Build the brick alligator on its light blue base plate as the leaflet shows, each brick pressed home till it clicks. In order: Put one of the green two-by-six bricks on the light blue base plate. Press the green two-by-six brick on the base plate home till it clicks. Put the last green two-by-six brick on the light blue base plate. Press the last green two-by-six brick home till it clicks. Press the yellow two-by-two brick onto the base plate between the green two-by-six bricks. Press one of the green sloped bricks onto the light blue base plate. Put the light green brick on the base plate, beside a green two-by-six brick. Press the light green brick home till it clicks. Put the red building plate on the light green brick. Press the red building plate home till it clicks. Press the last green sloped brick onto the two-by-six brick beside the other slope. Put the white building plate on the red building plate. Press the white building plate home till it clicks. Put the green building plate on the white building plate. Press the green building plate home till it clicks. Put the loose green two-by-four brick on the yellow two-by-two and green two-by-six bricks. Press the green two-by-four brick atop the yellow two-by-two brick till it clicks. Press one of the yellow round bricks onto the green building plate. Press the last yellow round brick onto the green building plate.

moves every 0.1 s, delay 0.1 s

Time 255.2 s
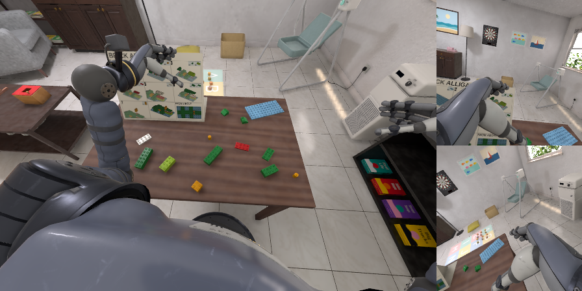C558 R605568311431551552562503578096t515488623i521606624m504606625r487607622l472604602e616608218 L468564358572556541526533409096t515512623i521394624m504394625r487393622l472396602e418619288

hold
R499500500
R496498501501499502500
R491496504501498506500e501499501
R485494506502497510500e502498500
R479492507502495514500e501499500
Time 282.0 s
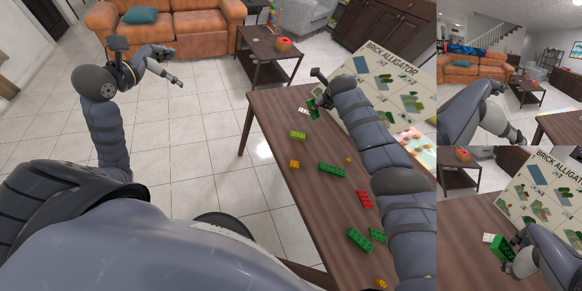C558 R611621376487598518581500559014t515526624i515566625m506545562r490542556l478542551e605585272 L468564358572556541526533409096t515512623i521394624m504394625r487393622l472396602e418619288

R478502517516500511500
R479502517516500511500
R479503517516500511500
R479504517516500511500
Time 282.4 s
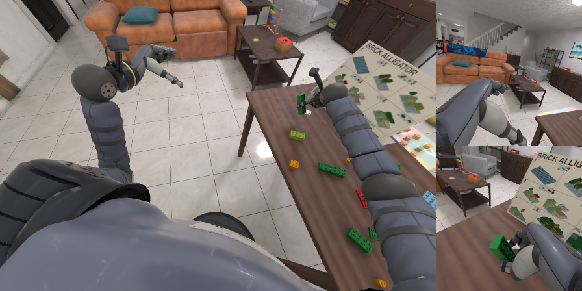C558 R599622385470585543581499559014t515526624i515566625m506545562r490542556l478542551e601592270 L468564358572556541526533409096t515512623i521394624m504394625r487393622l472396602e418619288

R479506517515500511500
R480507516515500511500
R481507515515500511500
R483507513513500509500
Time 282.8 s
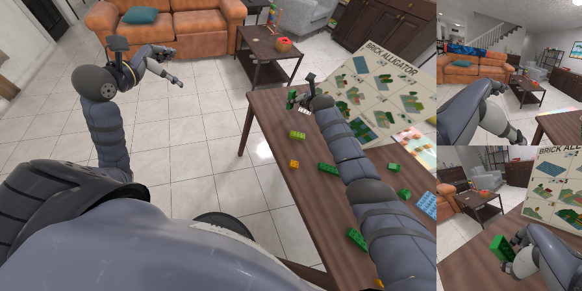C558 R590623393457567560581499559014t515527624i515566625m506545562r490542556l478542551e595599270 L468564358572556541526533409096t515512623i521394624m504394625r487393622l472396602e418619288

R485508512511500507500
R488509509509500506500
R492508507507500505500
R495508504504500503500
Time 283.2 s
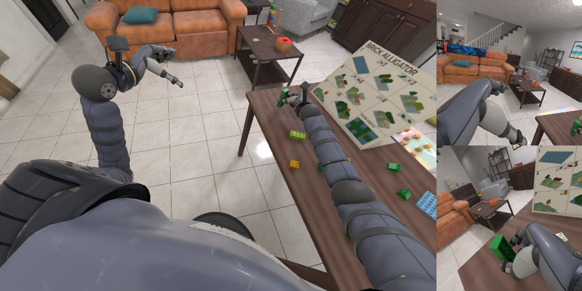C558 R584626398450554568581499559014t515527624i515566625m506545562r490542556l478542551e590602270 L468564358572556541526533409096t515512623i521394624m504394625r487393622l472396602e418619288

R497508502502500502500
R498509501
R500510500
R501508500
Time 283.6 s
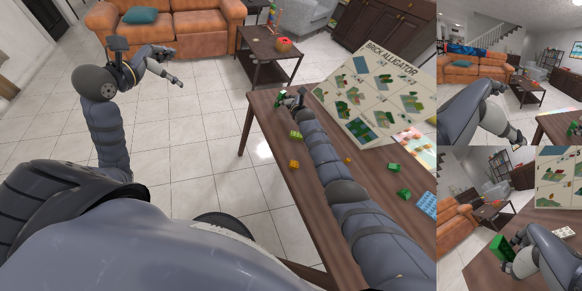C558 R582630400448549570581500559014t515527624i515566625m506545562r490542556l478542551e587603271 L468564358572556541526533409096t515512623i521394624m504394625r487393622l472396602e418619288

R500505500
R500503500
R500502500
hold
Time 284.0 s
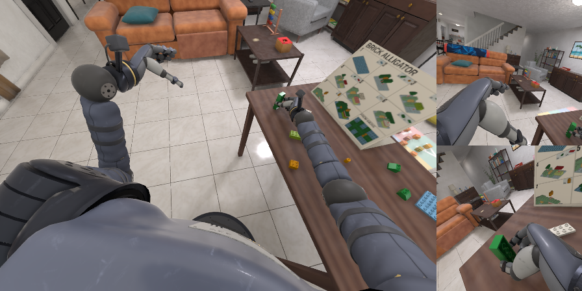C558 R582632400449549570581499559014t515527624i515566625m506545562r490542556l478542551e586603271 L468564358572556541526533409096t515512623i521394624m504394625r487393622l472396602e418619288

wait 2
Rt502516495i503484495
Rt501500500i500499500
Rt500499500i500501500
Rt500498500i500503500
Rt500497500i500503500
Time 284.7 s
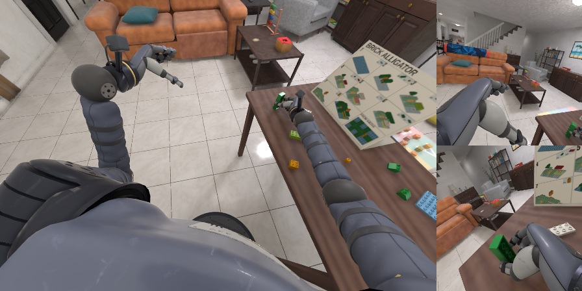C558 R582633400449549570581499559017t515524624i515568625m506545562r490542556l478542551e586603272 L468564358572556541526533409096t515512623i521394624m504394625r487393622l472396602e418619288

Rt500492500i500508500m500499503r500499502l500499501
Rt500489500i500511500m500499507r501497503l501498505
Rt500492500i500508500m500499509r500499506l500499503
Rl501499505
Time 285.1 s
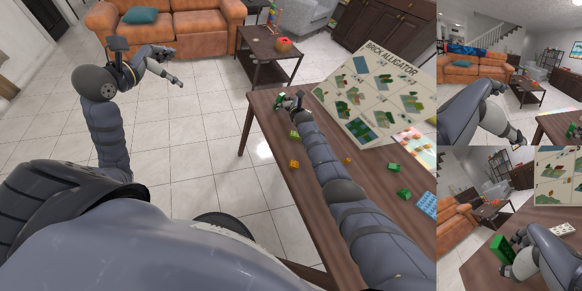C558 R582633400449549570581499559027t515517624i515576625m506544566r490541558l478541553e586603272 L468564358572556541526533409096t515512623i521394624m504394625r487393622l472396602e418619288

Rm500500505r500499503l501499504
Rr500500502
Rr500500502l500499502
Rm500500501r500500502l500500502
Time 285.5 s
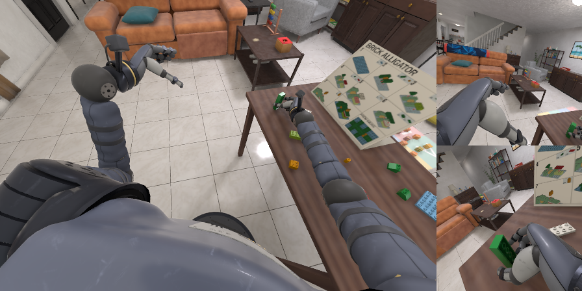C558 R582633400449549570581499559033t515513624i515580625m506543574r490540564l479539559e586603272 L468564358572556541526533409096t515512623i521394624m504394625r487393622l472396602e418619288

Rr500500502
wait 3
Rr500500501
R500496500
R500490500
R500481500
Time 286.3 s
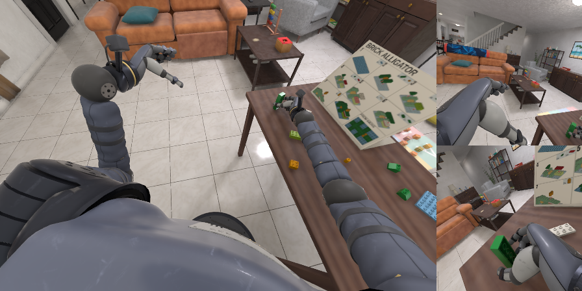C558 R582631400449549570581499559033t515513624i515580625m506543574r490540566l479539560e586603271 L468564358572556541526533409096t515512623i521394624m504394625r487393622l472396602e418619288

R500471500e510496498
R500469500e511494499
R500476499e507495500
R500486500e503497500
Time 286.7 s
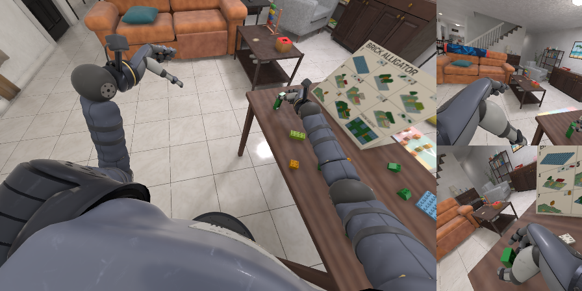C558 R582619400449549570581499559033t515513624i515580625m506543574r490540566l479539560e590601271 L468564358572556541526533409096t515512623i521394624m504394625r487393622l472396602e418619288

R500494500e502499500
Re501500500
hold
hold
R500493500
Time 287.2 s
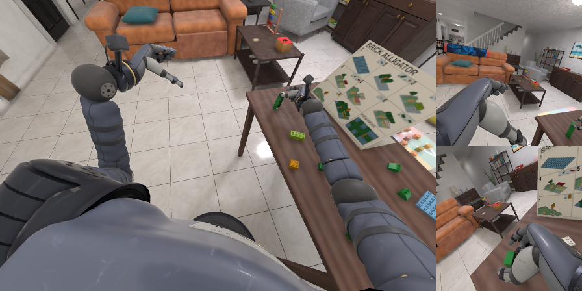C558 R582617400449549570581499559033t515513624i515580625m506543574r490540566l479539560e590600271 L468564358572556541526533409096t515512623i521394624m504394625r487393622l472396602e418619288

R500485500
R500481498500500499500
R500484494499499498500
R501490486498496496500
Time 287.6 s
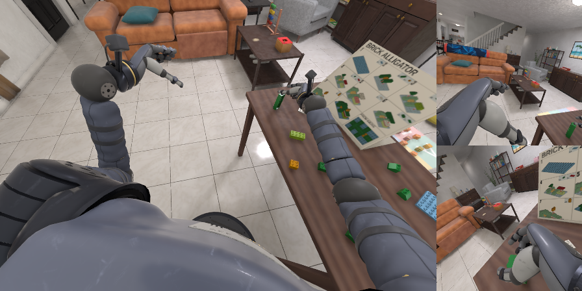C558 R582612399449549570581499559033t515513624i515580625m506543574r490540566l479539560e592600271 L468564358572556541526533409096t515512623i521394624m504394625r487393622l472396602e418619288

R502496478497492493500
R502499470495490490500
R501498464494489489500e533494475
R501498462494488488500
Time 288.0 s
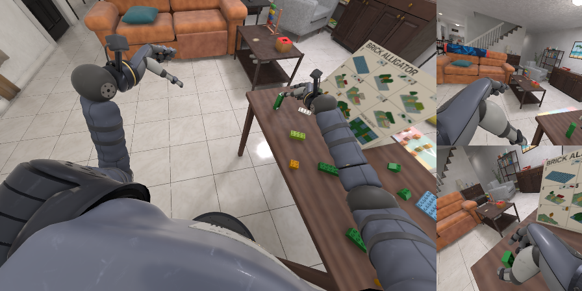C558 R583610388448560561573493568033t515513624i515580625m506543574r490540566l479539560e604599262 L468564358572556541526533409096t515512623i521394624m504394625r487393622l472396602e418619288

R501499461494487488500
R501500461494487488500
R501500462494487488500
R501500462494488488500
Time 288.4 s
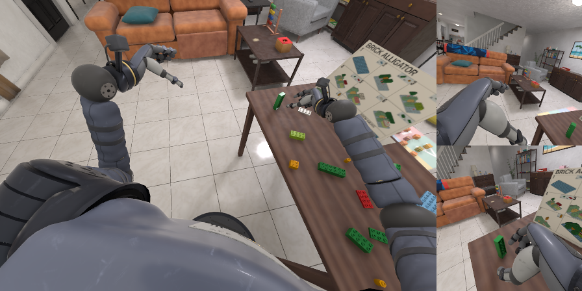C558 R583610373450572548559488580033t515513624i515580625m506543574r490540566l479539560e614596254 L468564358572556541526533409096t515512623i521394624m504394625r487393622l472396602e418619288

R501499461494488488500
R500500461493487488500e522482477
R501500461493487488500e520481478
R501500462494488488500e517483478
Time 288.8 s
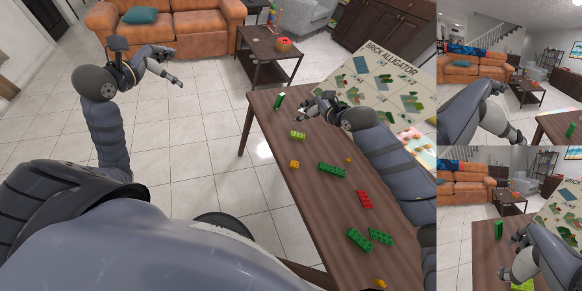C558 R584611353458586530539487591033t515513624i515580625m506543574r490540566l479539560e625588241 L468564358572556541526533409096t515512623i521394624m504394625r487393622l472396602e418619288

R500500462494488489500e515484479
R500501461493488489500
R500501462493488488500
R500501462494488488500
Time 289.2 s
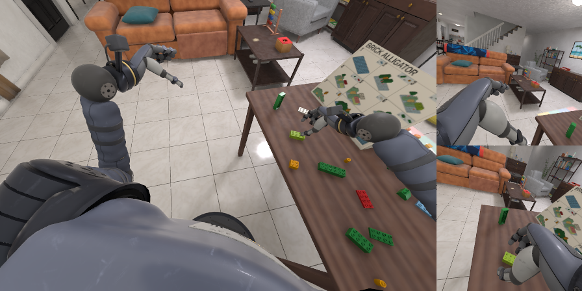C558 R585611337469593517523490597033t515513624i515580625m506543574r490540566l479539560e630583234 L468564358572556541526533409096t515512623i521394624m504394625r487393622l472396602e418619288

R500502463494488488500
R500504465494488489500
R500505468494490490500
R500506477496493493500
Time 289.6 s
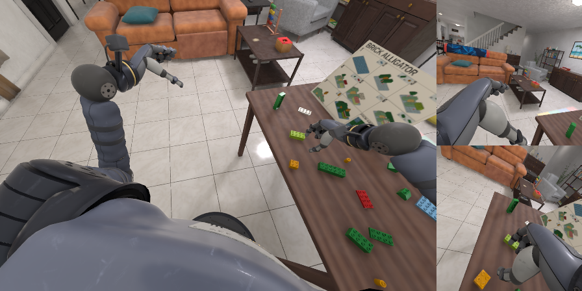C558 R586612321484599505503496600033t515513624i515580625m506543574r490540566l479539560e634577226 L468564358572556541526533409096t515512623i521394624m504394625r487393622l472396602e418619288

R500506487498495496500
R500504494
hold
hold
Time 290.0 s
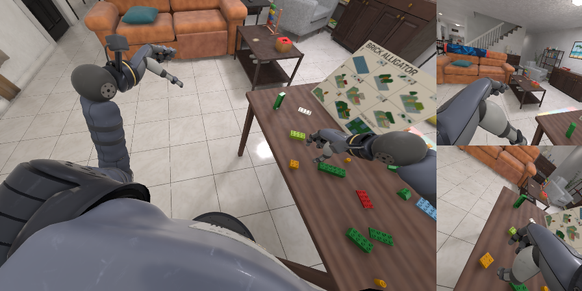C558 R586615313492600500495499600033t515513624i515580625m506543574r490540566l479539560e635575222 L468564358572556541526533409096t515512623i521394624m504394625r487393622l472396602e418619288

hold
B502500496
B507500485
B514500469
L503501502 B522499454
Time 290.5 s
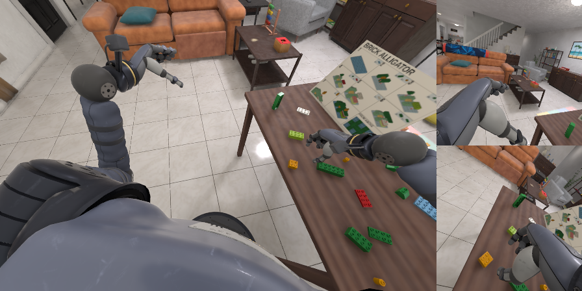C558 R586614314492600500496499600033t515513624i515580625m506543574r490540566l479539560e635575222 L468564358572555541526533409096t515512623i521394624m504394625r487393622l472396602e418619289

R502501500 B528499443
B531498436
L501500500 B533498431
B533498431
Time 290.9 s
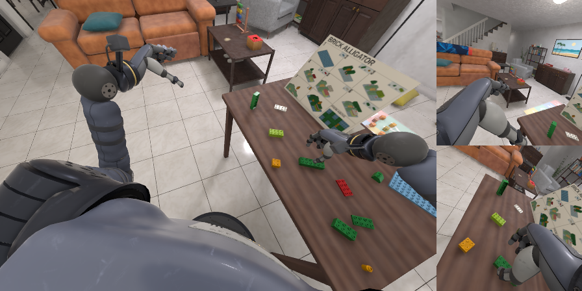C558 R586615313491600500496500600033t515513624i515580625m506543574r490540566l479539560e636575219 L469564358572556541526533409096t515512623i521394624m504394625r487393622l472396602e421619292

B532498436
B528498442
B522499454
B515499469
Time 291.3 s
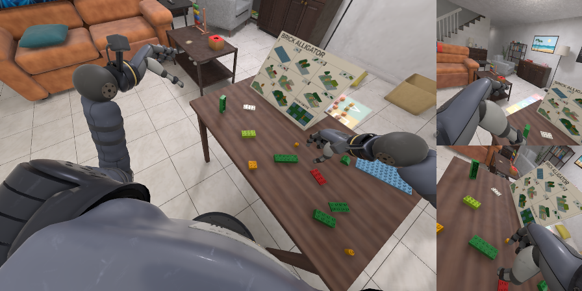C558 R586615313491600500496500600033t515513624i515580625m506543574r490540566l479539560e635575221 L469564358572556541526533409096t515512623i521394624m504394625r487393622l472396602e418619288

B508500484
R498499500 L497499498
hold
hold
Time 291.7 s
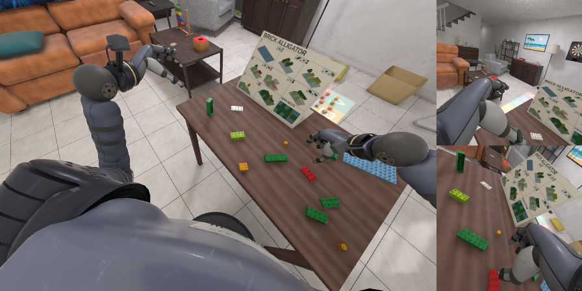C558 R586615313491600500496500600033t515513624i515580625m506543574r490540566l479539560e635575221 L468564358572556541526533409096t515512623i521394624m504394625r487393622l472396602e418619288

L500500500
hold
hold
hold
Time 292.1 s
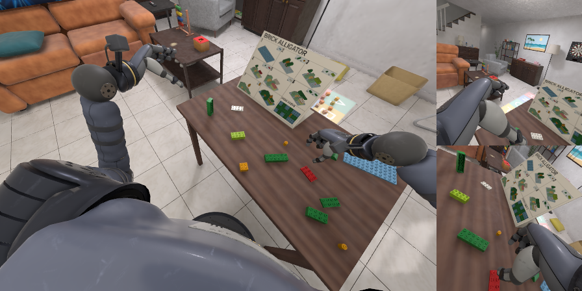C558 R586615313491600500496499600033t515513624i515580625m506543574r490540566l479539560e635575222 L468564358572556541526533409096t515512623i521394624m504394625r487393622l472396602e418619288

hold
Li499500500m500508500r500503501
Li497500500m500530494r500525500l501510505
Li495500500m501553474r501555484l504540505
Li495500500m502551453r502559458l507562484
